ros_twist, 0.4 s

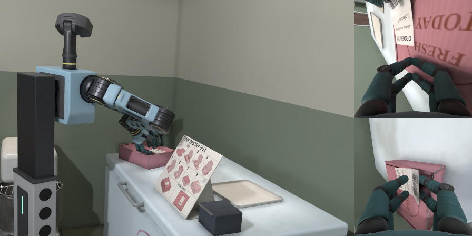R 452 -111 100, 67 2 -74, -74 -1 -67, 15, tips 19 -16 131, 19 15 131, -19 17 131, -19 -16 131. L 585 -39 89, 8 -75 -66, -5 65 -75, 0, tips 18 4 129, 19 -7 130, -19 -7 131, -19 3 129. Base. Camera -828 -1596 612, 69 70 -17, 72 -69 6

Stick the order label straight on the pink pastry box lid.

right_twist: {linear: {x: 0.006, y: 0.001, z: -0.007}, angular: {x: 0.00, y: 0.00, z: 0.00}}
right_gripper: {position: 0.017}
right_thumb: {thumb_x: 0.000, thumb_y: 0.000, thumb_z: 0.000}
right_index: {index_x: 0.000, index_y: 0.003, index_z: 0.001}
right_middle: {middle_x: 0.000, middle_y: 0.000, middle_z: 0.000}
right_ring: {ring_x: 0.000, ring_y: 0.000, ring_z: 0.000}
left_twist: {linear: {x: 0.000, y: 0.000, z: 0.001}, angular: {x: 0.00, y: 0.00, z: 0.00}}
left_gripper: {position: 0.000}
left_thumb: {thumb_x: 0.000, thumb_y: -0.003, thumb_z: 0.000}
left_index: {index_x: 0.000, index_y: 0.000, index_z: 0.000}
left_middle: {middle_x: 0.000, middle_y: 0.000, middle_z: 0.000}
left_ring: {ring_x: 0.000, ring_y: 0.000, ring_z: 0.000}
cmd_vel: {linear: {x: 0.000, y: 0.000}, angular: {z: 0.000}}
